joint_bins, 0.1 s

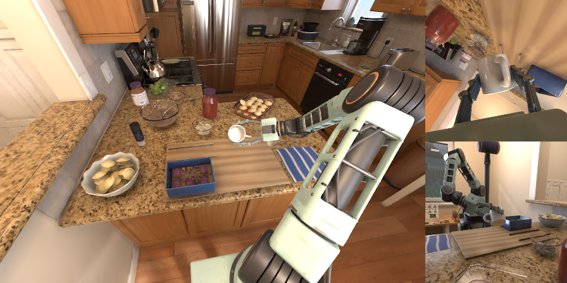R joints 54 46 22 98 55 67 -6, 557 -86 1056, 42 82 -39, -71 2 -71, 76. Torso joints 411. Base. Camera 2 122 1552, 72 -12 -68, -16 -99 0

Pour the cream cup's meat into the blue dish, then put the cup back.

132 129 128 132 138 124 133 122 128 128 128 128
